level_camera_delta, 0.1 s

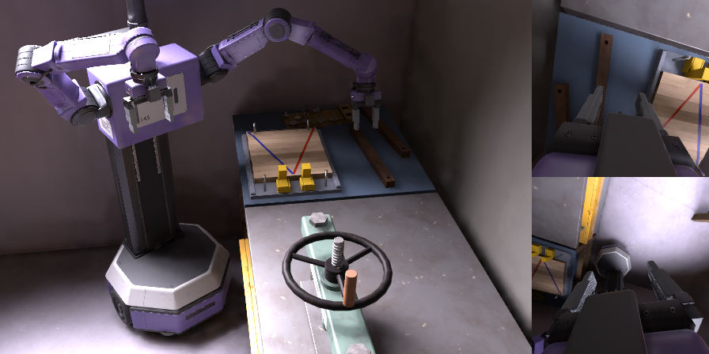R -312 737 1326, 0 100 0, -80 0 -60, 94. L 342 1019 1785, 4 95 -30, -98 -1 -18, 60. Base. Camera 1197, -1 57 82, 100 1 0

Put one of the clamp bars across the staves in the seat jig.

R500500500500500500500 L548506521496498498500 B500500500
